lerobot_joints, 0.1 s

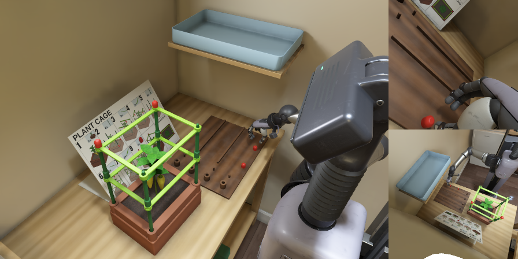R joints 104 120 65 102 -96 -42 -6, 328 -525 835, 1 0 -100, 98 -19 1, 28, tips 13 19 104, 20 60 105, 6 60 105, -9 34 55. Torso joints 737. Base. Camera 87 392 1657, 39 -65 -65, -85 -52 1
{"j1.pos": 104.2, "j2.pos": 119.7, "j3.pos": 65.2, "j4.pos": 102.2, "j5.pos": -96.0, "j6.pos": -42.1, "j7.pos": -5.9, "grip.pos": 35, "thumb_x.pos": 12.9, "thumb_y.pos": 19.2, "thumb_z.pos": 104.3, "index_x.pos": 19.7, "index_y.pos": 59.8, "index_z.pos": 105.4, "middle_x.pos": 5.6, "middle_y.pos": 59.8, "middle_z.pos": 105.1, "ring_x.pos": -8.5, "ring_y.pos": 34.0, "ring_z.pos": 55.2, "t1.pos": 736.5, "forward.pos": 0.0, "left.pos": 0.0, "turn_left.pos": 0.0}

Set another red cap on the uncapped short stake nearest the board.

{"j1.pos": 104.3, "j2.pos": 119.1, "j3.pos": 62.3, "j4.pos": 100.4, "j5.pos": -95.6, "j6.pos": -39.2, "j7.pos": -7.1, "grip.pos": 35, "thumb_x.pos": 13.0, "thumb_y.pos": 18.5, "thumb_z.pos": 104.1, "index_x.pos": 19.7, "index_y.pos": 59.8, "index_z.pos": 105.4, "middle_x.pos": 5.5, "middle_y.pos": 59.5, "middle_z.pos": 104.8, "ring_x.pos": -8.5, "ring_y.pos": 34.0, "ring_z.pos": 55.3, "t1.pos": 736.6, "forward.pos": 0.0, "left.pos": 0.0, "turn_left.pos": 0.0}
